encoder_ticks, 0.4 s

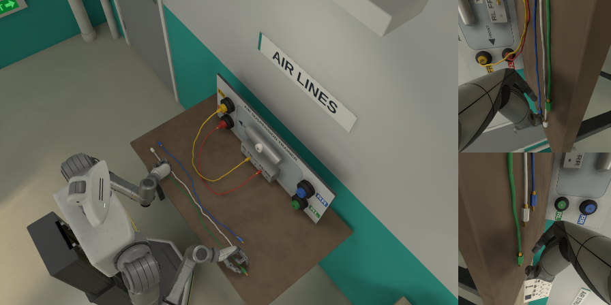R joints -17 20 -28 119 -51 -70 5, 422 -364 820, 17 -83 -54, 98 21 -1, 18, tips 15 27 134, 17 75 136, 7 47 80, -11 44 71. L joints 0 37 -59 121 -46 -100 28, 402 309 818, 14 83 -53, -99 17 0, 18, tips 15 -26 134, 16 -74 136, 7 -47 80, -11 -43 72. Torso joints 760. Base. Camera 131 -603 2493, 31 39 -87, 80 -61 1
1853,2273,1727,3403,1467,1251,2102,18,15,27,134,17,75,136,7,47,80,-11,44,71,2049,2465,1373,3420,1525,905,2365,18,15,-26,134,16,-74,136,7,-47,80,-11,-43,72,760,0,0,2048

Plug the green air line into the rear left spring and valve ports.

1848,2270,1729,3358,1451,1287,2146,3,16,41,131,18,60,132,7,47,78,-11,44,70,2039,2451,1370,3376,1516,921,2396,1,16,-42,131,18,-56,132,7,-47,78,-11,-43,70,760,0,0,2048
